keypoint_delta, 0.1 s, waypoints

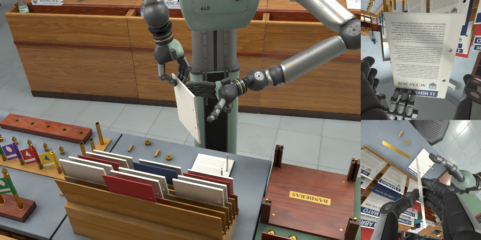R -56 734 1130, 20 98 -4, 88 -16 44, 0, tips 0 -9 143, 23 8 146, 0 8 147, -23 9 146. L 3 821 1114, -91 10 -39, 40 1 -92, 126, tips 0 93 134, 23 -91 136, 0 -90 136, -23 -90 136. Base. Camera 1165, -4 62 78, 100 6 0

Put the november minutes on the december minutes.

R500500501500499498500499498t500516492i500485492m500483491r500486494 L475504489500502500499501500t500498501i500500500m500501500r500501500 B500500500
